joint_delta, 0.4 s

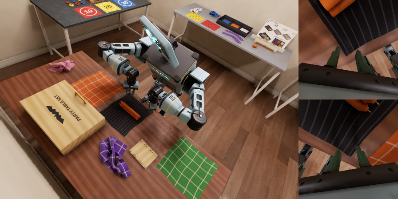R joints 130 34 -94 129 93 -87 50, 384 -108 30, 0 0 -100, 70 -71 0, 40. L joints 127 35 -89 128 92 -90 47, 389 110 34, -1 -1 -100, -71 -70 1, 40. Torso joints 274. Base. Camera 1048 412 1005, -58 -29 -76, -63 75 19

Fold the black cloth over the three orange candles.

R490500493500485506500500 L491500493500486505498500
